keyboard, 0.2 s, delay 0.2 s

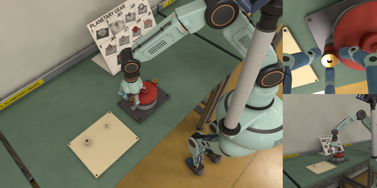R -46 868 602, 0 100 1, 100 0 -9, 35, tips 0 -25 147, 22 13 146, -22 13 147. Base. Camera 969, 0 81 58, 100 1 0

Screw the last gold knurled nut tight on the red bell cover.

> x10 thumb 0 6 0 index -5 -2 0 middle 4 -3 0
